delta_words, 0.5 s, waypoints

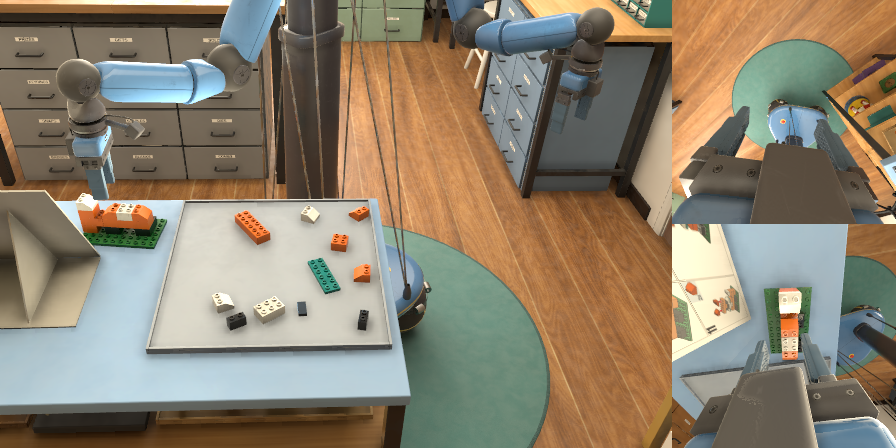R -447 712 1056, 0 100 0, -8 0 100, 47. L 560 690 1330, 0 100 0, -74 0 -67, 94. Base. Camera 1698, 1 60 80, 100 -2 0

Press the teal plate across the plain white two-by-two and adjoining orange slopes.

R right 119 down 7 near 35 ccw 30 L right 0 B500500500
